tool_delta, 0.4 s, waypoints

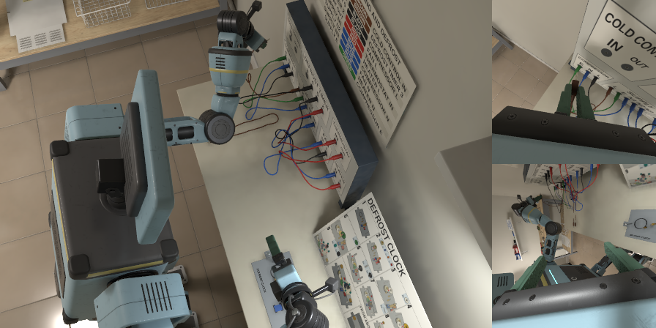R 58 1236 325, -23 55 81, 38 81 -45, 110. L 20 1368 1071, 41 86 31, 63 -2 -78, 11. Base. Camera 1623, -2 91 42, 100 2 0

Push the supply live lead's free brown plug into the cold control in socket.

R500500500500500500500 L533527509477501536489 B500500500
